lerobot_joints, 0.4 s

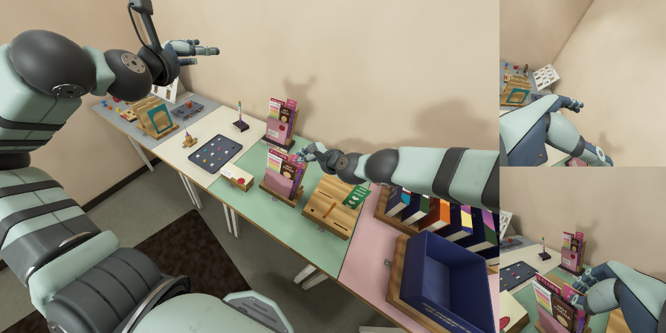R joints 137 10 36 108 8 15 24, 554 40 267, 9 66 -75, 100 -8 5, 7, tips 12 29 104, 20 49 105, 5 49 105, -9 34 55. L joints 152 71 79 123 71 26 53, 508 306 553, 85 -52 -7, -51 -85 11, 81, tips 13 11 103, 20 -89 104, 5 -89 105, -8 -33 57. Torso joints 738. Base. Camera 126 33 673, 61 26 -75, 39 -92 0
{"right_j1.pos": 137.1, "right_j2.pos": 10.5, "right_j3.pos": 36.4, "right_j4.pos": 108.2, "right_j5.pos": 8.3, "right_j6.pos": 15.4, "right_j7.pos": 23.5, "right_grip.pos": 9, "right_thumb_x.pos": 12.5, "right_thumb_y.pos": 29.2, "right_thumb_z.pos": 104.4, "right_index_x.pos": 20.2, "right_index_y.pos": 48.7, "right_index_z.pos": 105.4, "right_middle_x.pos": 5.3, "right_middle_y.pos": 49.1, "right_middle_z.pos": 105.2, "right_ring_x.pos": -8.5, "right_ring_y.pos": 33.9, "right_ring_z.pos": 55.4, "left_j1.pos": 151.7, "left_j2.pos": 71.3, "left_j3.pos": 78.7, "left_j4.pos": 123.4, "left_j5.pos": 70.9, "left_j6.pos": 26.3, "left_j7.pos": 53.0, "left_grip.pos": 100, "left_thumb_x.pos": 12.6, "left_thumb_y.pos": 10.6, "left_thumb_z.pos": 103.2, "left_index_x.pos": 19.9, "left_index_y.pos": -88.9, "left_index_z.pos": 104.3, "left_middle_x.pos": 5.3, "left_middle_y.pos": -89.5, "left_middle_z.pos": 105.3, "left_ring_x.pos": -8.4, "left_ring_y.pos": -33.4, "left_ring_z.pos": 57.0, "t1.pos": 738.3, "forward.pos": 0.0, "left.pos": 0.0, "turn_left.pos": 0.0}

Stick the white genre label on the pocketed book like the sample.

{"right_j1.pos": 141.4, "right_j2.pos": 13.1, "right_j3.pos": 36.4, "right_j4.pos": 109.0, "right_j5.pos": 8.9, "right_j6.pos": 11.3, "right_j7.pos": 23.6, "right_grip.pos": 37, "right_thumb_x.pos": 12.4, "right_thumb_y.pos": 17.1, "right_thumb_z.pos": 104.4, "right_index_x.pos": 20.2, "right_index_y.pos": 61.2, "right_index_z.pos": 105.4, "right_middle_x.pos": 5.3, "right_middle_y.pos": 61.7, "right_middle_z.pos": 105.2, "right_ring_x.pos": -8.5, "right_ring_y.pos": 34.0, "right_ring_z.pos": 55.2, "left_j1.pos": 151.1, "left_j2.pos": 71.8, "left_j3.pos": 77.6, "left_j4.pos": 126.5, "left_j5.pos": 73.0, "left_j6.pos": 27.0, "left_j7.pos": 59.9, "left_grip.pos": 79, "left_thumb_x.pos": 12.7, "left_thumb_y.pos": -1.7, "left_thumb_z.pos": 104.3, "left_index_x.pos": 19.8, "left_index_y.pos": -74.3, "left_index_z.pos": 105.1, "left_middle_x.pos": 5.3, "left_middle_y.pos": -77.0, "left_middle_z.pos": 105.2, "left_ring_x.pos": -8.7, "left_ring_y.pos": -33.3, "left_ring_z.pos": 56.1, "t1.pos": 738.2, "forward.pos": 0.2, "left.pos": -0.1, "turn_left.pos": 0.0}
